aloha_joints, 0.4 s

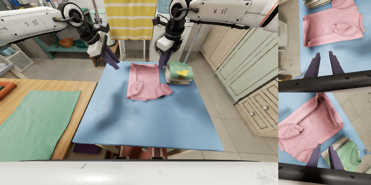R joints 110 24 -108 76 -78 78 7, 586 -131 911, 19 1 -98, 67 -73 12, 28. L joints 103 38 -100 83 -74 64 -50, 594 128 912, 25 -36 -90, -96 -1 -26, 32. Torso joints 266. Base. Head 0 52. Camera 145 0 1228, 61 0 -79, 0 -100 0
[1.798, 0.659, -1.748, 1.448, -1.294, 1.116, -0.864, 0.25, 1.913, 0.411, -1.882, 1.330, -1.364, 1.358, 0.128, 0.22, 0.266, 0.000, 0.000, 0.000, 0.001, 0.909]

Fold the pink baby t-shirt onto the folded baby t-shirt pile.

[1.821, 0.767, -1.753, 1.601, -1.280, 1.143, -0.828, 0.25, 1.950, 0.452, -1.902, 1.416, -1.289, 1.413, 0.425, 0.22, 0.266, 0.000, 0.000, 0.000, 0.001, 0.909]
